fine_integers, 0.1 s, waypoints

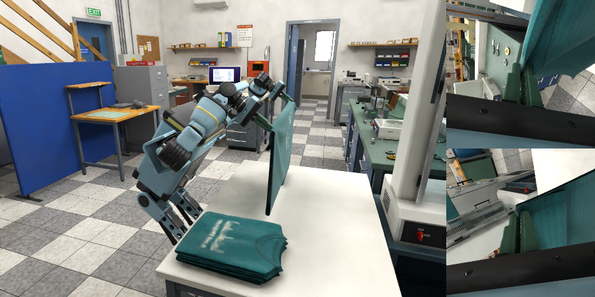R 553 -299 427, 82 0 -58, -58 -1 -82, 4. L 545 328 427, 82 1 -57, -57 -1 -83, 4. Base. Camera 756 -1327 696, -34 89 -32, 94 35 -1
55264,-29907,42685,-16516,16413,-8585,356,54532,32762,42740,-16432,16257,-8555,376,0,0,0

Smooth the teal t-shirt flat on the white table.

58686,-30347,39560,-16324,16236,-8788,0,57636,33246,39714,-16365,16208,-8628,0,-2,-22,0
